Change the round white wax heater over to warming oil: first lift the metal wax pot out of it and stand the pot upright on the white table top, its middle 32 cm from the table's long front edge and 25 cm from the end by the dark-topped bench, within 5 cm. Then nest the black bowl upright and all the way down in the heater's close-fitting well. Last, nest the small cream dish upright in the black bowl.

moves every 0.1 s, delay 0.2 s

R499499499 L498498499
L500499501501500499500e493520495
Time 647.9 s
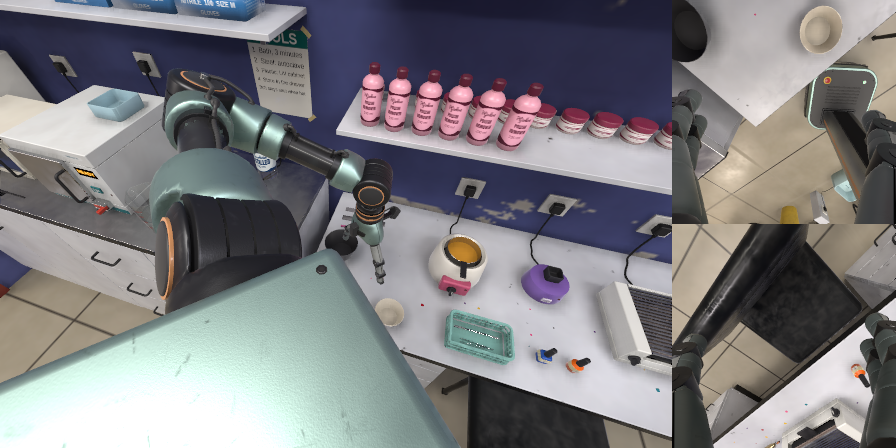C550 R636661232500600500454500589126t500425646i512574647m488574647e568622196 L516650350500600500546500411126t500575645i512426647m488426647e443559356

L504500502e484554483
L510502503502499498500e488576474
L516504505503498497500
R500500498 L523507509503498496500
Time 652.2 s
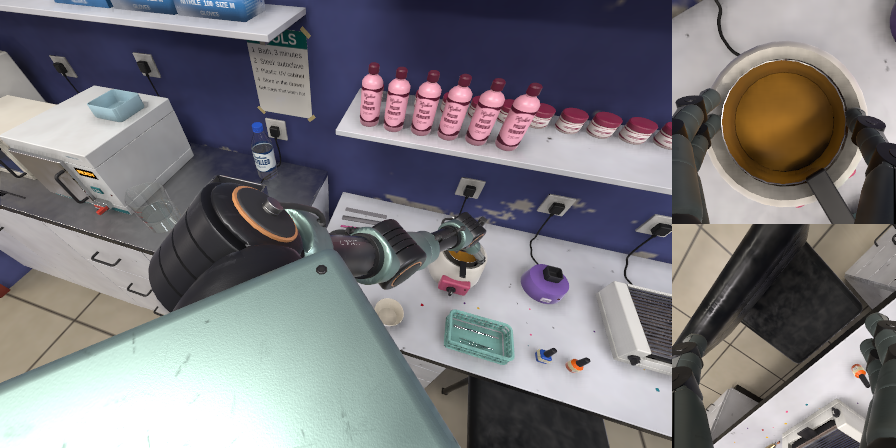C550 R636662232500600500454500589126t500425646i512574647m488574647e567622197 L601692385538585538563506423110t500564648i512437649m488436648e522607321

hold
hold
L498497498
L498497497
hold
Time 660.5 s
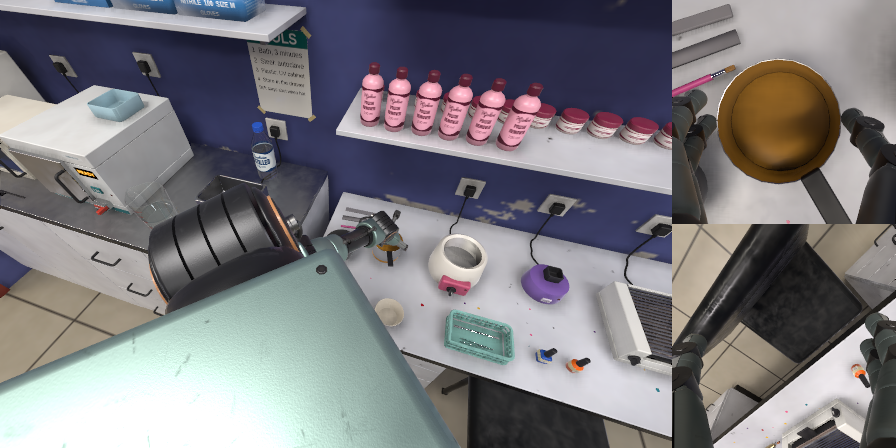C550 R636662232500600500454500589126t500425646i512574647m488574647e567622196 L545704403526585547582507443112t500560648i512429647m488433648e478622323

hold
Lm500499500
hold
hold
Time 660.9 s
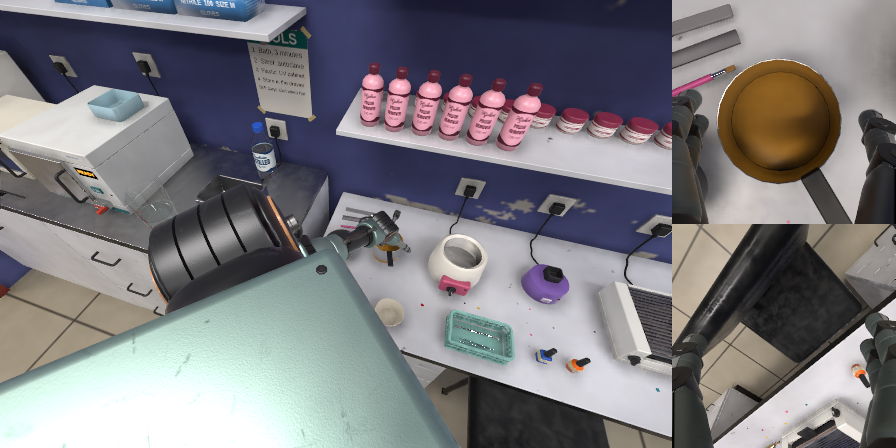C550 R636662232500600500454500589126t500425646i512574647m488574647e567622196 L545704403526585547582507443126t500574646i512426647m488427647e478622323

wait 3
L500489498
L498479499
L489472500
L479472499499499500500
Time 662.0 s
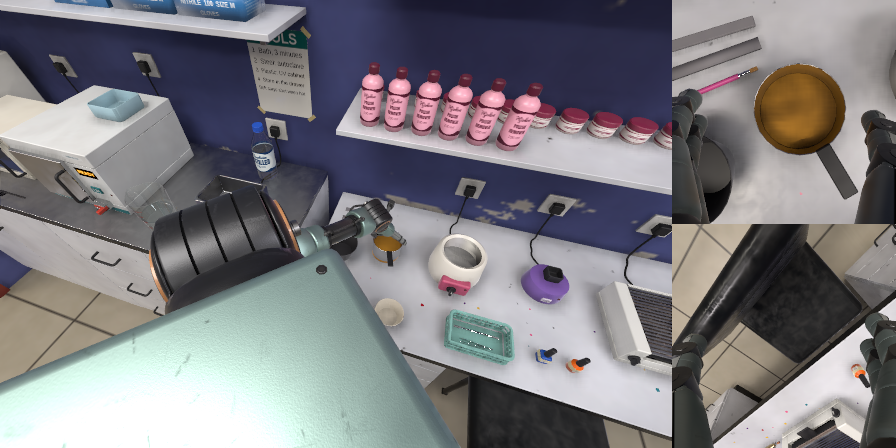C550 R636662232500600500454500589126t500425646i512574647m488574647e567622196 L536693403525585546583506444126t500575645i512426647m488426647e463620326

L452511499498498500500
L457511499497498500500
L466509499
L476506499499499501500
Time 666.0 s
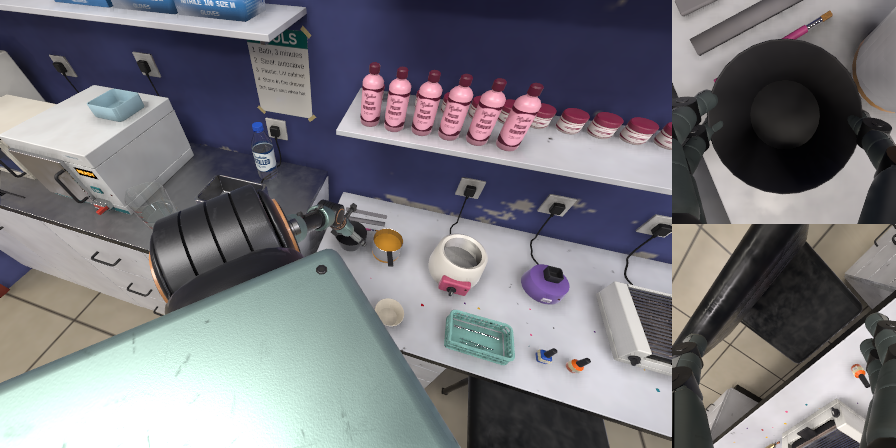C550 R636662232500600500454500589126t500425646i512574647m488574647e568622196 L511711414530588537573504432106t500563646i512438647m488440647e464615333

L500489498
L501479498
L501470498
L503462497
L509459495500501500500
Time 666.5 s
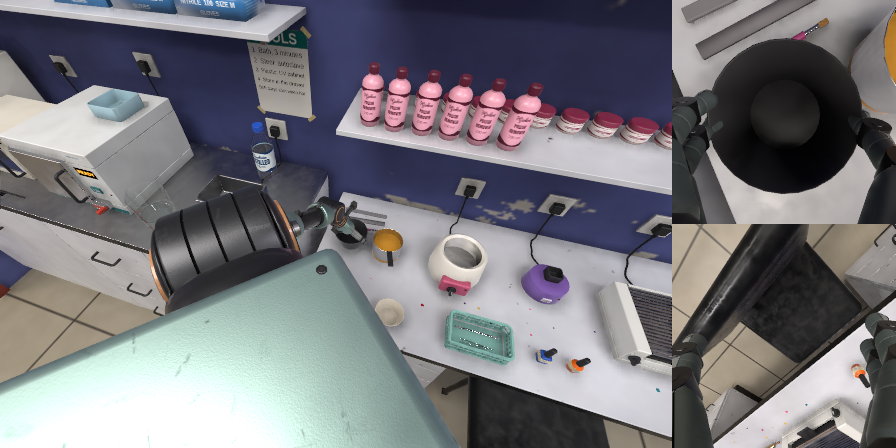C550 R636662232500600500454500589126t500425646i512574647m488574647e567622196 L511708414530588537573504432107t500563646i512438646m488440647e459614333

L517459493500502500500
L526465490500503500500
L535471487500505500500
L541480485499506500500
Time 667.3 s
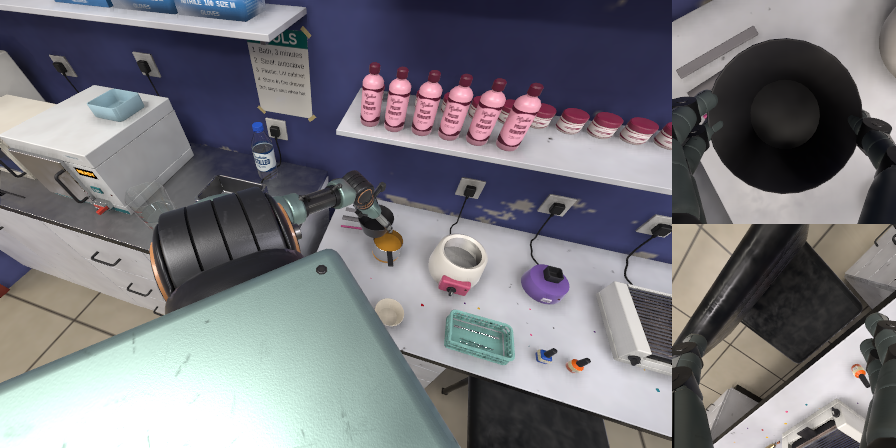C550 R636662232500600500454500589126t500425646i512574647m488574647e568622196 L533681407533588533567503425107t500563646i512439646m488440647e455610336

L547493483501507500500
L547494482501507500500
L547494482500506500500
L548495483500506500500
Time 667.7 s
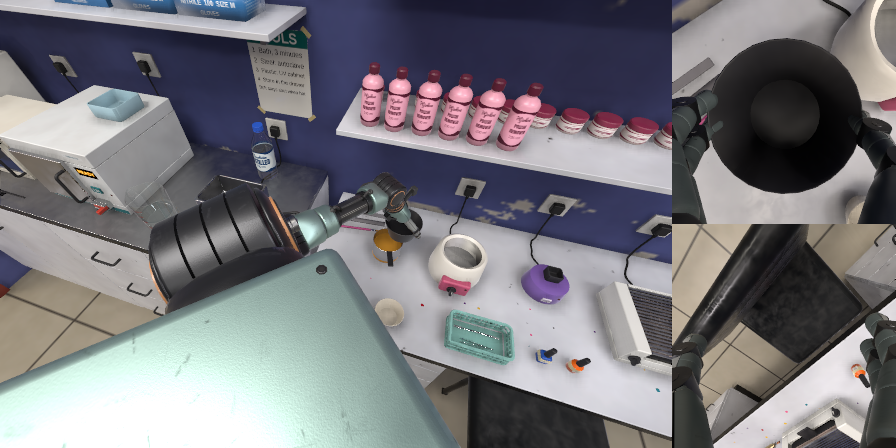C550 R636662232500600500454500589126t500425646i512574647m488574647e567622196 L554678400536588530559504419107t500563646i512439646m488440647e472617331

L548495483500507500500
L547496482500508500500
L546497483500507499500
L543497484500507499500
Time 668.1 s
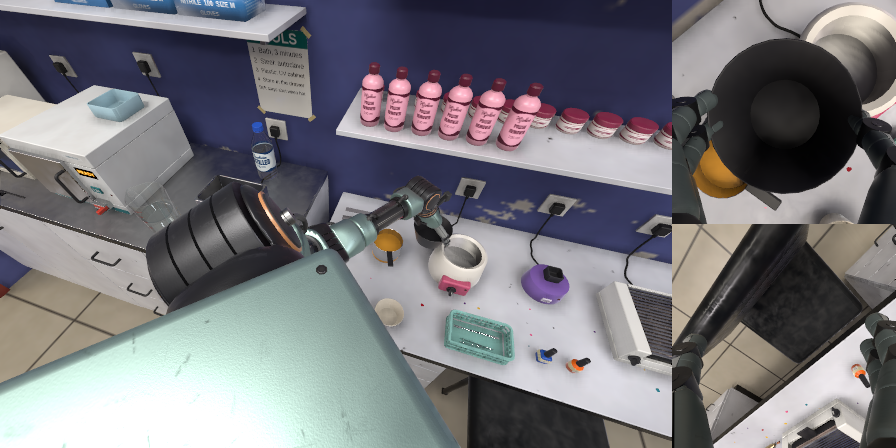C550 R636662232500600500454500589126t500425646i512574647m488574647e567622196 L576677393539588526550504414107t500563646i512439646m488440647e492618327

L537497486501506500500
L528498489501505500500
L520498492500504500500
L509498496
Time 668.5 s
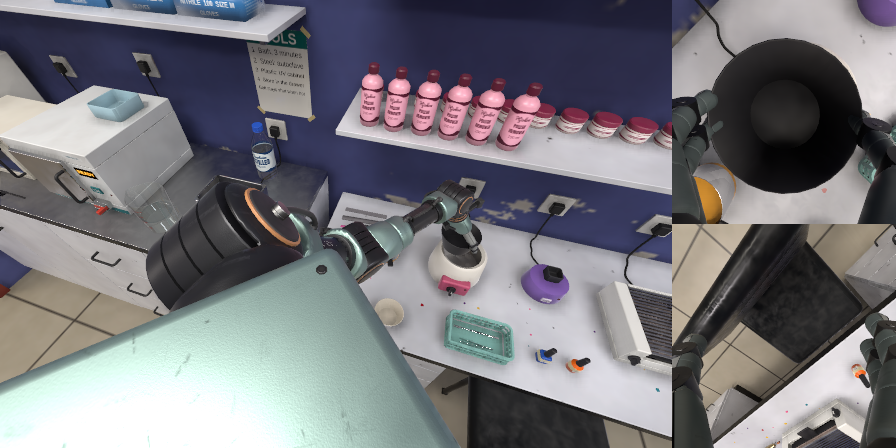C550 R636662232500600500454500589126t500425646i512574647m488574647e567622196 L595677387541588522541504409107t500563646i512439646m488440647e509613324

L502498498
hold
L498498499
hold
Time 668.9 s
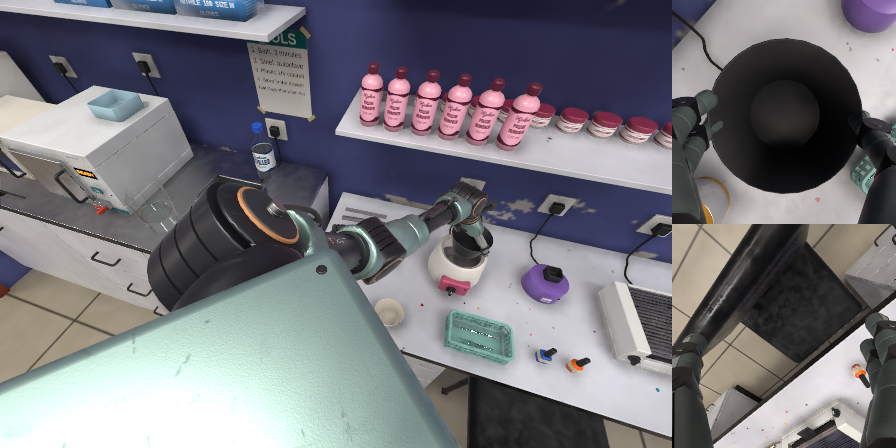C550 R636662232500600500454500589126t500425646i512574647m488574647e567622196 L601677385542588521537504407107t500563646i512439646m488440647e514610324

R499504499e502504501 L498503499e502504501
R499512499e502512501 L499511499i500512502m500507501e502512501
R499520499e501519501 L499519499e503517501
R500524500e501520500 L500523499e504518501
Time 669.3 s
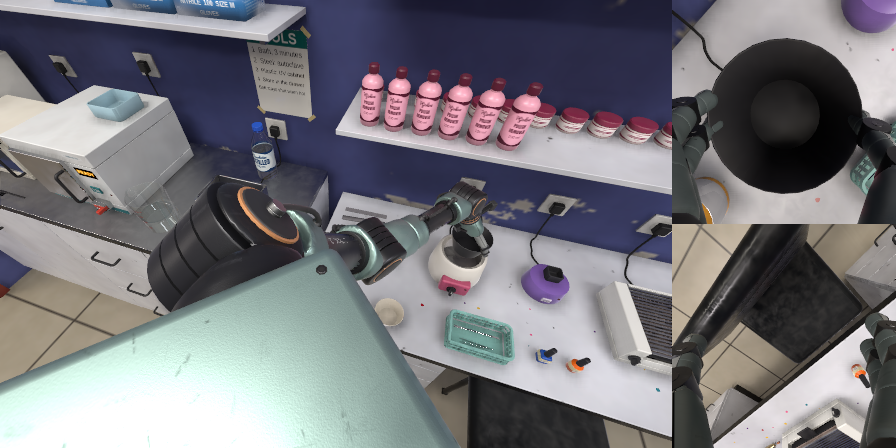C550 R636662232500600500454500589126t500425646i512574647m488574647e567622196 L601676385542588521537504407107t500563646i512439646m488440647e514610324

R500524499e501520500 L499524499e504517501
R499521499e501519500 L499521499e503518501
R498516499e502519501 L499515499e501519500
R499508499e503515501 L499507499e500516500
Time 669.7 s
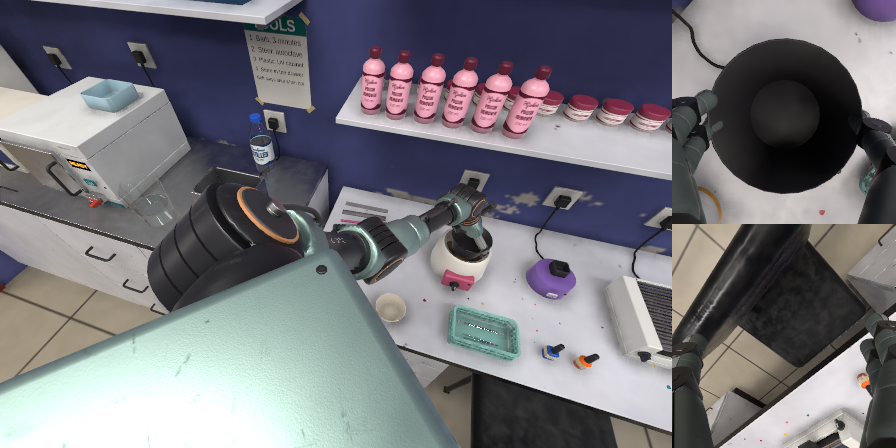C550 R636663232500600500454500589126t500425646i512574647m488574647e567622196 L601678385542588521537504407107t500563646i512438647m488440647e515610324

L498501499
hold
hold
hold
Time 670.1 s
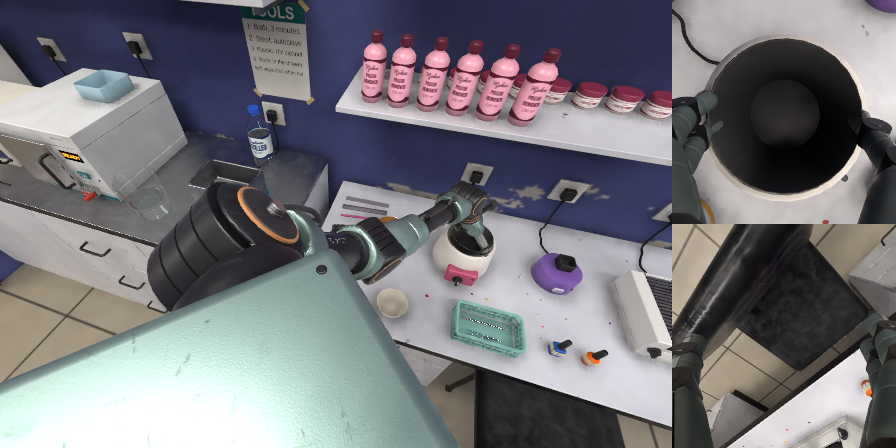C550 R636661232500600500454500589126t500425646i512574647m488574647e567622196 L601676385542588521537504407107t500563646i512438647m488440647e514610324

Lt500490502m500506501
Lt500495501i500506501m500503500
Lt500501500i500499500m500499500
Lt500502500i500498500m500498500
Lt500503500i500497500m500497500
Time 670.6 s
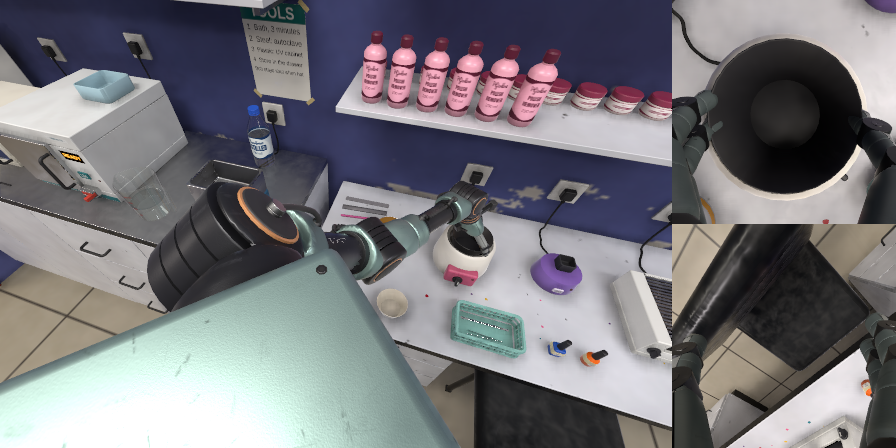C550 R636661232500600500454500589126t500425646i512574647m488574647e567622196 L601676385542588521537504407107t500563646i512438647m488440647e514610324

Lt500503500i500497500m500497500
Lt500508500i500492500m500492500
Lm500490500
Li500495500
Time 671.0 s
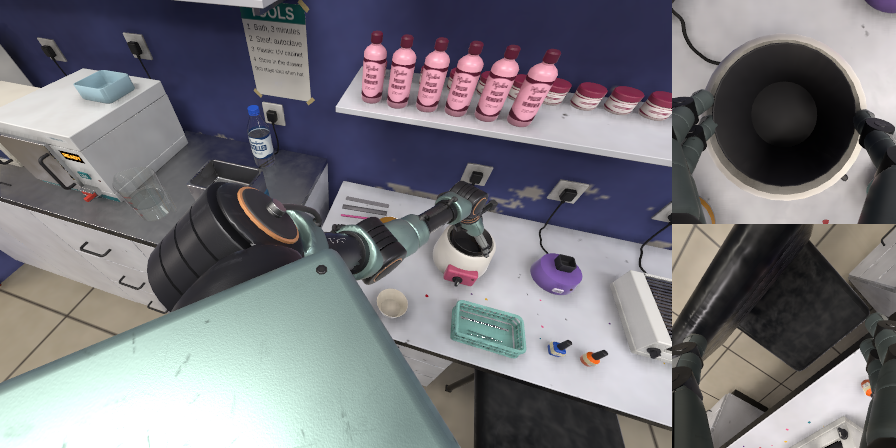C550 R636661232500600500454500589126t500425646i512574647m488574647e567622196 L601676385542588521537504407115t500567646i512435646m488436647e514610324

Lm500498500
hold
hold
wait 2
L499492499
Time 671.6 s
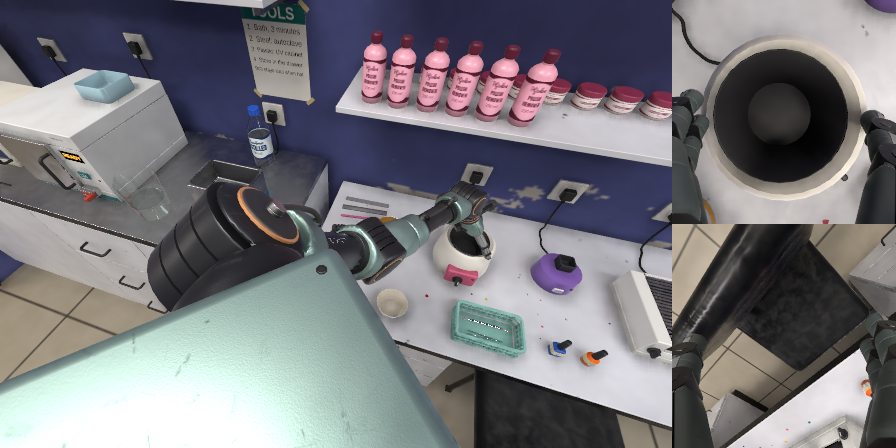C550 R636661232500600500454500589126t500425646i512574647m488574647e567622196 L601676385542588521537504407126t500574646i512427646m488428647e514610324

L500486498
L507487497499500499500
L514492496498500499500
L516497495498500499500
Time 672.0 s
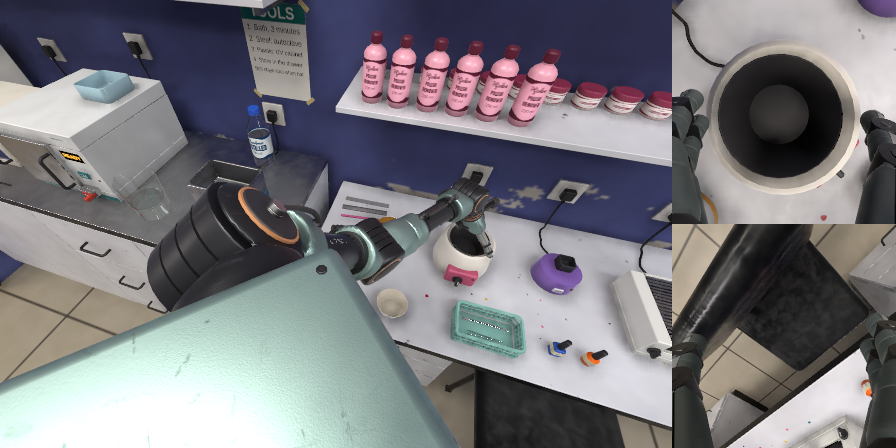C550 R636661232500600500454500589126t500425646i512574647m488574647e567622196 L602673385542588521537504407126t500574646i512427646m488428647e514610324

L514501495498500499500
L507503496
L501503498
L498503499
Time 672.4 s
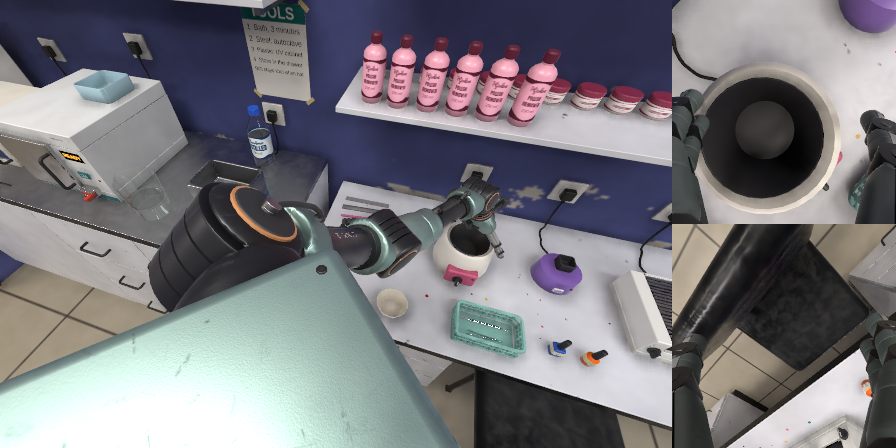C550 R636661232500600500454500589126t500425646i512574647m488574647e567622196 L608673383543588518537500407126t500574646i512427646m488428647e520605325

L499503499
L499503499
L499503499
hold
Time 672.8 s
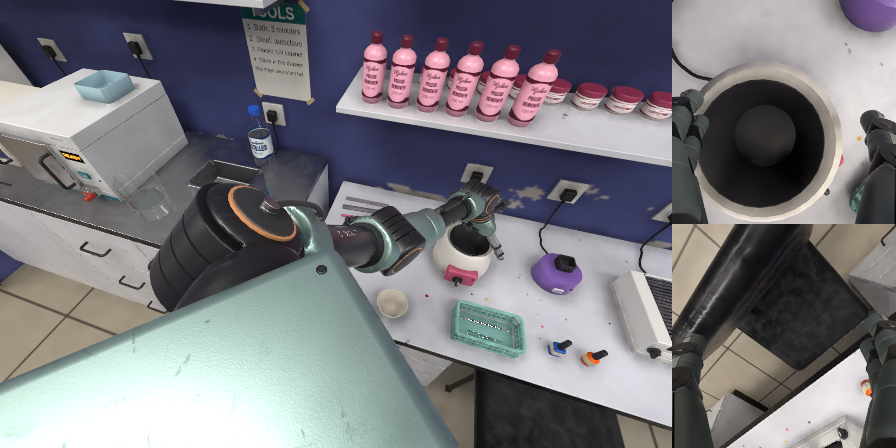C550 R636661232500600500454500589126t500425646i512574647m488574647e567622196 L609675383544588518537500407126t500574646i512427646m488427647e522604325

hold
hold
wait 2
L495493499
L490488501501500500500
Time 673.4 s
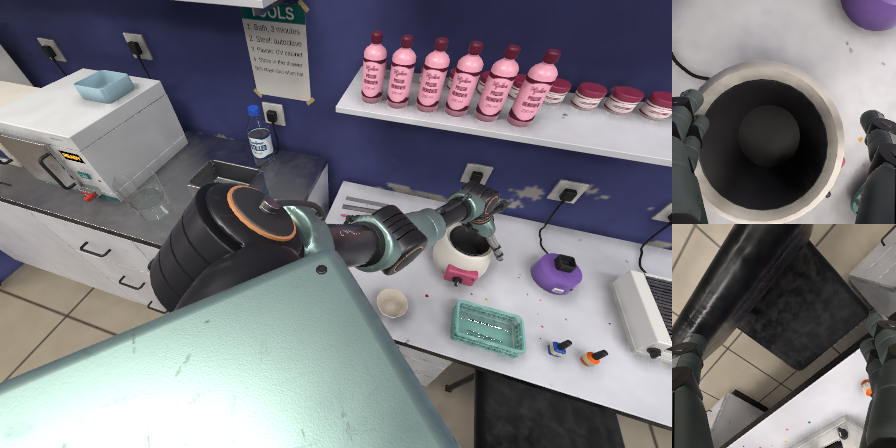C550 R636661232500600500454500589126t500425646i512574647m488574647e567622196 L609676383544588518537500407126t500574646i512427646m488427647e522603325

L483490504503500501500
L478496505504500501500
L476499505504500501500
L477499506504500502500
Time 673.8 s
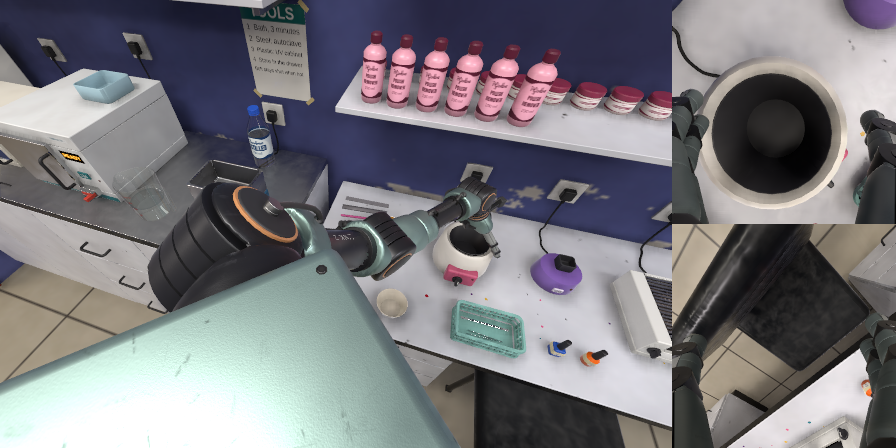C550 R636661232500600500454500589126t500425646i512574647m488574647e567622196 L604673384543588520537503407126t500574646i512427646m488427647e517608324

L483502504
L492505501501500500500
L497505500
L498504499
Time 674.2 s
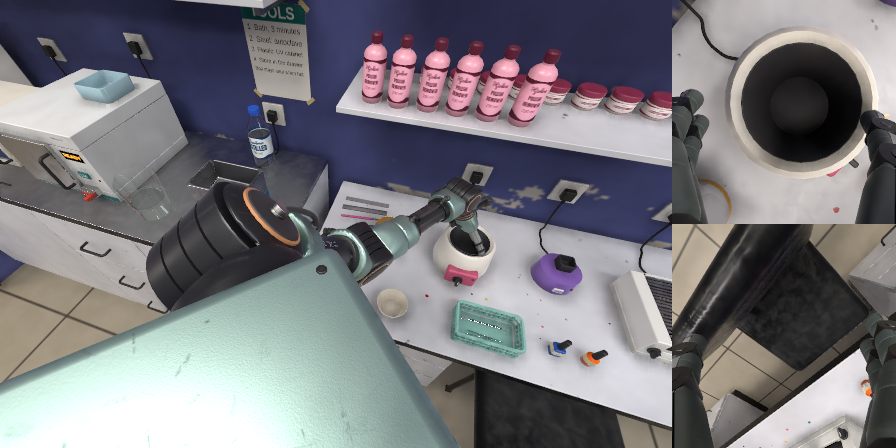C550 R636661232500600500454500589126t500425646i512574647m488574647e568622196 L596673387541588524537508408126t500574646i512427646m488427647e509614324

hold
L499500499
hold
hold
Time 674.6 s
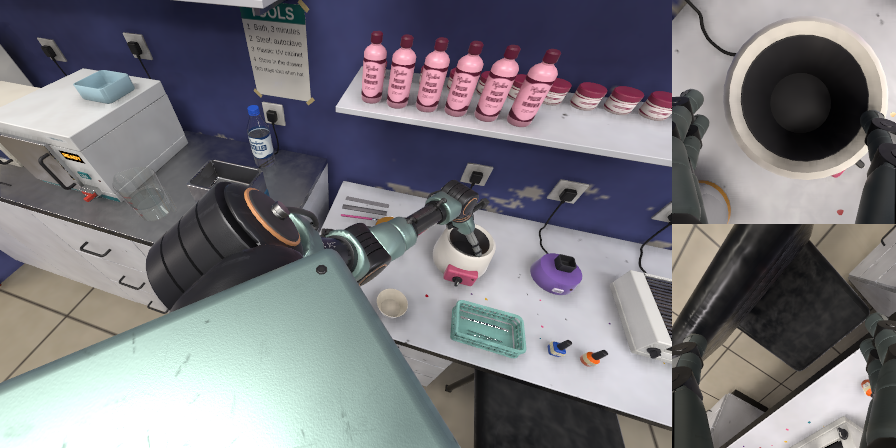C550 R636661232500600500454500589126t500425646i512574647m488574647e567622196 L595675387541588524537508408126t500574646i512427646m488427647e508614324

L499489498t500496500i500505500m500504500
L497480496t500488500i500513500m500512500
L487480487502498502500t500488500i500512500
L477485475503497503500t500490500i500512500m500510500
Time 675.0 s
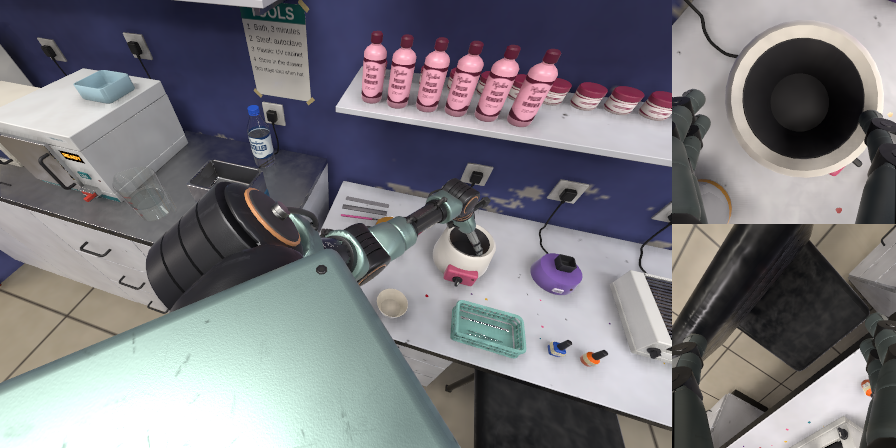C550 R636661232500600500454500589126t500425646i512574647m488574647e567622196 L595672387541588524537508408124t500571646i512431647m488430647e508614324

L469493466504496504500t500493500i500512500m500510500
L465500462504496505500t500495500i500512500m500511500
L465506461504496505500t500495500i500512500m500510500
L466509462504495505500t500494499i500512500m500511499
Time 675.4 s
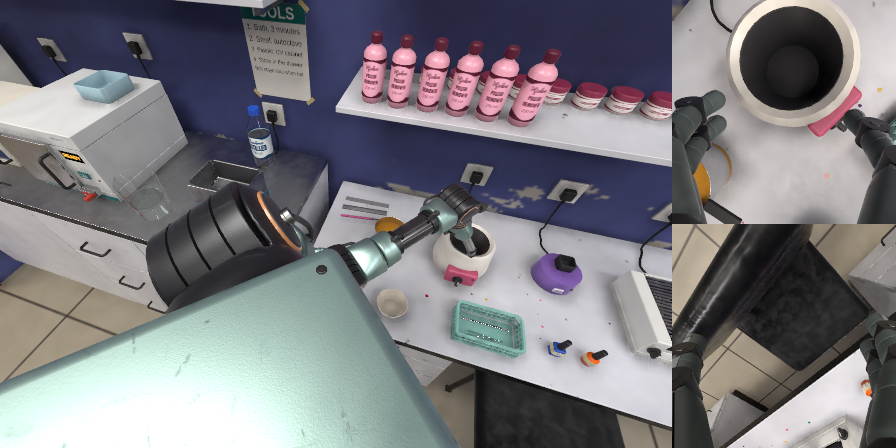C550 R636661232500600500454500589126t500425646i512574647m488574647e567622196 L584668375535588531541515410095t500558646i512447647m488445647e497622317

L465513462504495505500t500492500i500512500m500511500
L466516463504496504500t500491500i500512500m500511500
L467519464504497504500t500491500i500512500m500512500
L467521464504497504500t500491500i500512500m500512500
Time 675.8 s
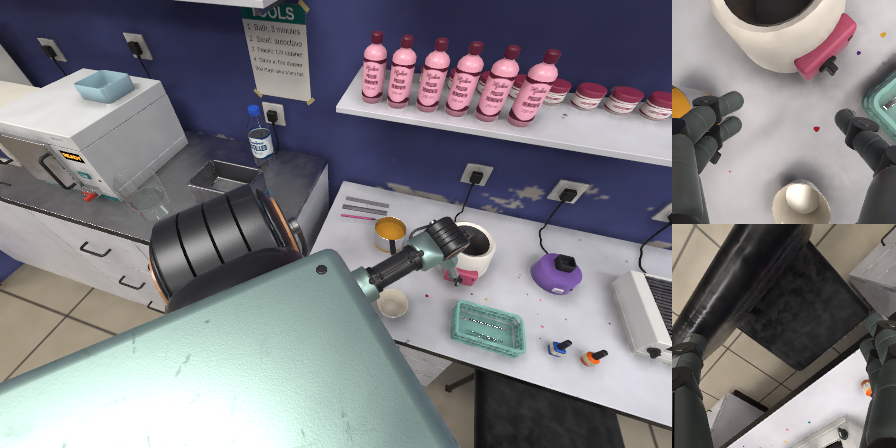C550 R636661232500600500454500589126t500425646i512574647m488574647e567622197 L569673359527588538546523414074t500551646i512461647m488458647e485631302

L467522464503496504500t500491500i500506500m500512500
L468522465503496504500t500489500i500505500m500505500
L472519469503497504500t500488500i500504500m500506500
L475517473503497504500t500488500m500504500
